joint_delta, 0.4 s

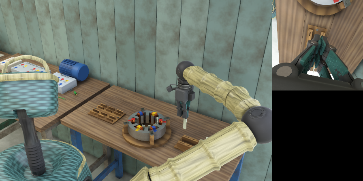R joints 141 57 45 105 -66 -85 -28, 690 -389 186, -1 -1 -100, 90 -43 0, 1. Torso joints 499. Camera -533 -434 1007, 85 19 -50, 21 -98 -1

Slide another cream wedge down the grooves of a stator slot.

R475422530515535540621499 T501
